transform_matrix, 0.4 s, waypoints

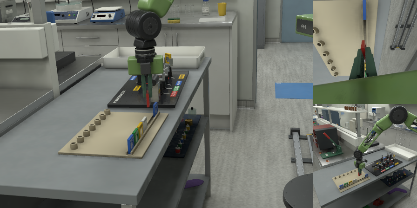R 962 220 101, 0 0 -100, -96 29 0, 7. Base. Camera 1320 1566 546, -26 -91 -32, -95 29 -6
matrix: -0.293 -0.956 0.002 0.962 -0.956 0.293 0.000 0.220 0.000 -0.002 -1.000 0.101; gripper: 0.007
base: 0.000 0.000 0.000

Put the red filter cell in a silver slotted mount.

matrix: 0.069 -0.998 0.003 0.934 -0.998 -0.069 -0.005 0.154 0.005 -0.003 -1.000 0.145; gripper: 0.000
